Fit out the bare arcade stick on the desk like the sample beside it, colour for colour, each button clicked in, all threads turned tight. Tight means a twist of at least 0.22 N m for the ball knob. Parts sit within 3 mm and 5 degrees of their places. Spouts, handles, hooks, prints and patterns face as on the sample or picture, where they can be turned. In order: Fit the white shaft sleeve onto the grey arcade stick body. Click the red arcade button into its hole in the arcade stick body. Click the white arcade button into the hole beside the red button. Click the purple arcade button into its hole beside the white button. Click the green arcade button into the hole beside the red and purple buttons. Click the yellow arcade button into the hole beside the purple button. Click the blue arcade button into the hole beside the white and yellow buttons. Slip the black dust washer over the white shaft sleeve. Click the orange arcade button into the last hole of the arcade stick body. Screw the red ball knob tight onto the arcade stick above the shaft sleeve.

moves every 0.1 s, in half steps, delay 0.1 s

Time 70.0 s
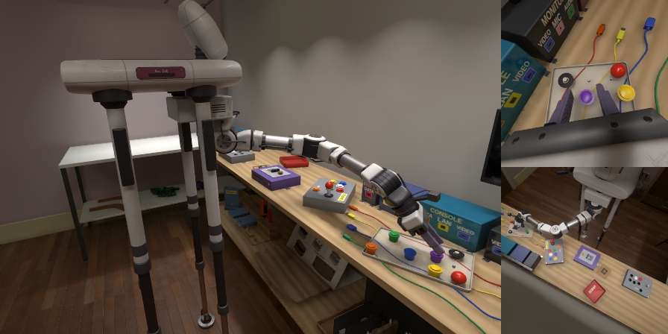C517 R633617422560573466452499413044e562567523

R500512500
R500504500
hold
R500500500500500500460
R500500500500500500460
R500500500500500500460
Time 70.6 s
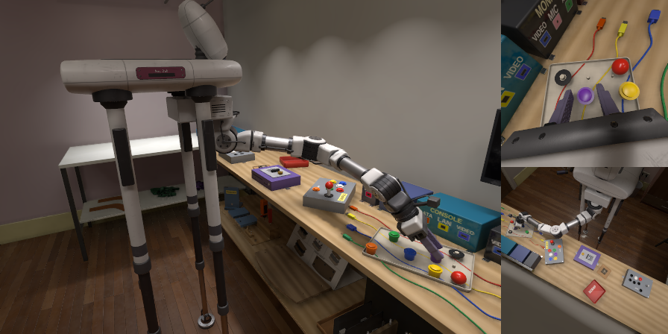C517 R633621422559573467452500412044e562568522

R500500500500500500463
hold
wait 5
R500484500
R500466504
R497444526500496500500
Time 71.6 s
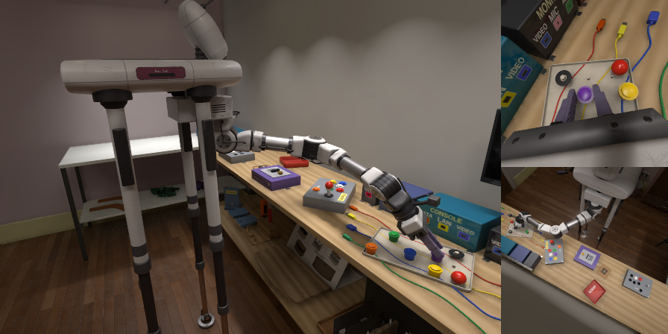C517 R633619422559573467452500413031e562568522

R493436551500492500500
R488438577500488500500
R486446594500484500500
R484454605500482500500e496466588
R482458606500482500500
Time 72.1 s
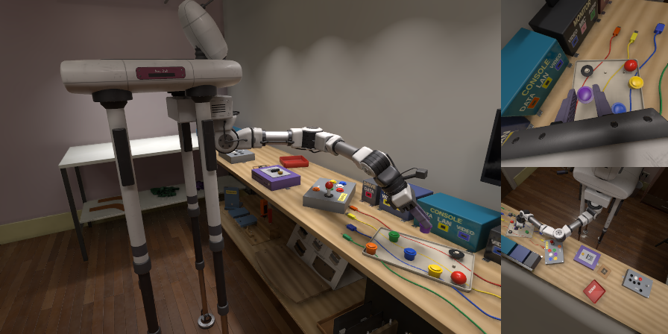C517 R631604439563573473460500408031e562561537

R478466609500482500500
R477472610500482500500
R473482613502482501500
R472488612501482503500
R469492613499482502500
